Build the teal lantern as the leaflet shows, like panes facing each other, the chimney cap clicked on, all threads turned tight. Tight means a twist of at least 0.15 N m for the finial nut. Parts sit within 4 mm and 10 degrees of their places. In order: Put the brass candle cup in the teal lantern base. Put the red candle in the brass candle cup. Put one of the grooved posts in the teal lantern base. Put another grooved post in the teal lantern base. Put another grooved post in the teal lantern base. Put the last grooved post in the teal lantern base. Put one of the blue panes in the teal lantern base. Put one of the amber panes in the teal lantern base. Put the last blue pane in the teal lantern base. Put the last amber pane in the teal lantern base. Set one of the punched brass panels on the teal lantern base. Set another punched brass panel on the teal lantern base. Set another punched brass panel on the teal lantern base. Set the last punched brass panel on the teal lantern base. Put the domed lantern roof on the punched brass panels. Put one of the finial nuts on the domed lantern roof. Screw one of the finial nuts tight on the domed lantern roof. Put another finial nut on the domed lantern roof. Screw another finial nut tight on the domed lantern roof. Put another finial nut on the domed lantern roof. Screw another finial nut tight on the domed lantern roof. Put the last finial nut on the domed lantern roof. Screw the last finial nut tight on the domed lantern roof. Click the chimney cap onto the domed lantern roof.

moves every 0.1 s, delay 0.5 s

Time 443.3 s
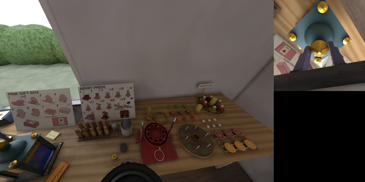C539 R355609287501600500465501406042e415563222 E493539

R500483500
R500473500
R501467500
R501464500
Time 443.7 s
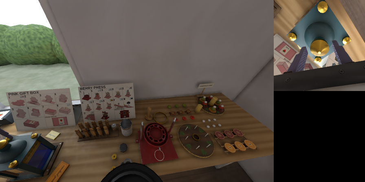C539 R355609287501600500465501406060e415563222 E493539

R500465500
R500472500
R500480500
R500490500
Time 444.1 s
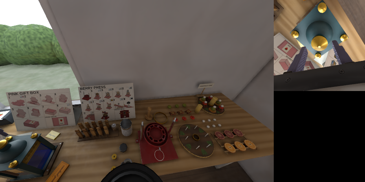C539 R355599287501600500465501406060e416558224 E493539

hold
R500500500
hold
hold
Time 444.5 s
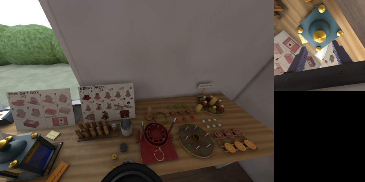C539 R355588287501600500465501406060e416553226 E493539

hold
hold
hold
hold
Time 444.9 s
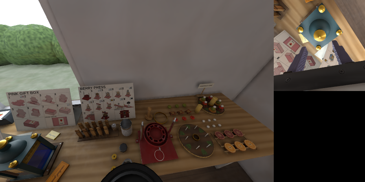C539 R355586287501600500465501406060e417552227 E493539

hold
hold
hold
hold
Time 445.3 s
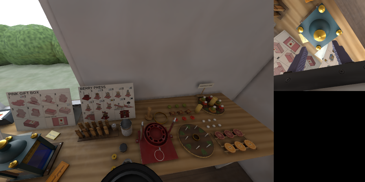C539 R355586287501600500465501406060e417552227 E493539

done
